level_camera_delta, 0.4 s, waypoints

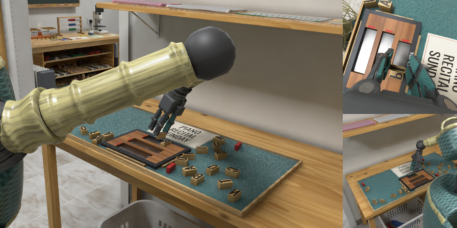R -25 517 1295, -39 90 18, 64 13 76, 41. Camera 601, 1 34 94, 100 -4 0

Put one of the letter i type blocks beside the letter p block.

R501500500500500500490
